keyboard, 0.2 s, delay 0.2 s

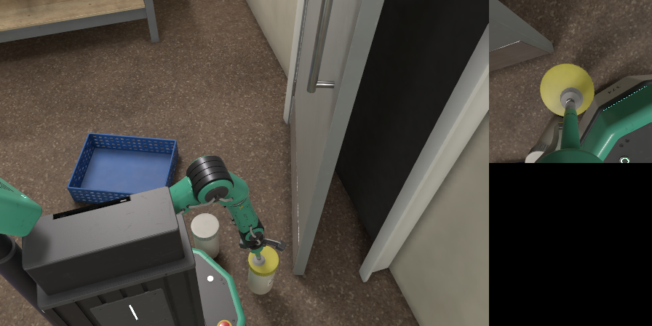R 75 1439 666, 15 99 6, -23 9 -97, 0. Camera 1684, 1 80 60, 100 -2 0

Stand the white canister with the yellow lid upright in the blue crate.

> a18 r12 w41 q7
